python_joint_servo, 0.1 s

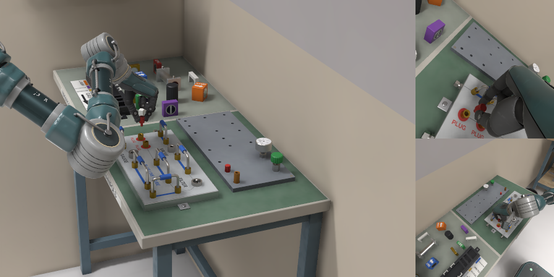R joints 49 31 -61 121 25 -99 67, 490 -23 73, -1 -1 -100, 100 -2 -1, 1, tips 15 35 123, 16 57 125, 7 45 62, -10 43 56, -22 42 51. Torso joints 689. Base. Camera 8 -1581 840, 35 82 -45, 92 -38 2
arm.servo_j([0.855, 0.533, -1.070, 2.109, 0.435, -1.734, 1.177])
arm.gripper.move(0.001)
arm.move_thumb(0.015, 0.035, 0.123)
arm.move_index(0.016, 0.057, 0.125)
arm.move_middle(0.007, 0.045, 0.062)
arm.move_ring(-0.010, 0.043, 0.056)
arm.move_little(-0.022, 0.042, 0.051)
torso.move(0.689)
base.move(0.000, 0.000, 0.000)

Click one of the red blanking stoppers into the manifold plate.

arm.servo_j([0.826, 0.529, -1.091, 2.100, 0.401, -1.710, 1.187])
arm.gripper.move(0.000)
arm.move_thumb(0.019, 0.068, 0.107)
arm.move_index(0.023, 0.024, 0.106)
arm.move_middle(0.007, 0.045, 0.063)
arm.move_little(-0.022, 0.041, 0.051)
